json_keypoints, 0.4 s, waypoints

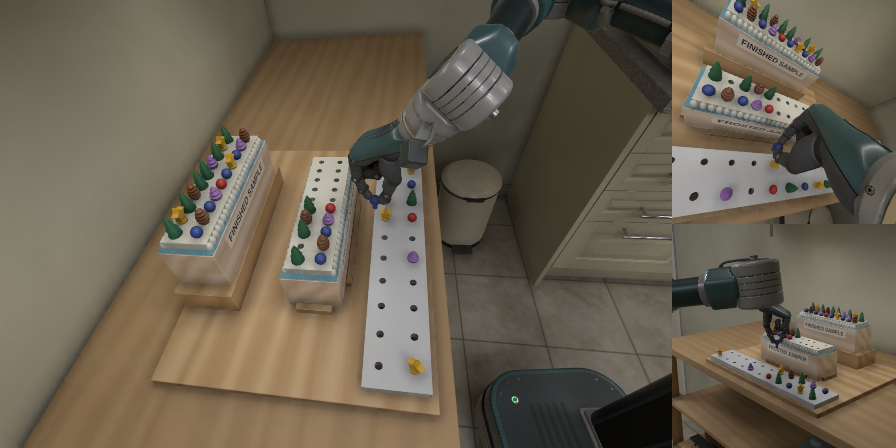R 520 -251 131, 1 -1 -100, 86 -50 1, 3, tips 16 34 124, 16 58 125, 7 45 63, -10 42 56, -22 41 51. Camera 549 145 518, 7 -66 -75, -100 1 -10
{"arm": {"points": [519.0, -250.3, 251.5, 509.7, -245.3, 131.4, 529.5, -256.8, 131.6], "thumb": [15.7, 33.6, 124.1], "index": [15.8, 58.3, 125.3], "middle": [6.8, 44.7, 62.9], "ring": [-9.8, 41.9, 56.1], "little": [-21.6, 41.2, 51.0]}}

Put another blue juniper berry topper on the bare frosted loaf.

{"arm": {"points": [585.2, -266.9, 272.2, 578.3, -261.7, 152.1, 595.2, -272.3, 152.3], "thumb": [17.1, 44.3, 121.0], "index": [17.2, 47.9, 122.1], "middle": [6.8, 44.8, 62.9], "ring": [-9.9, 42.1, 56.0], "little": [-20.8, 40.4, 51.4]}}
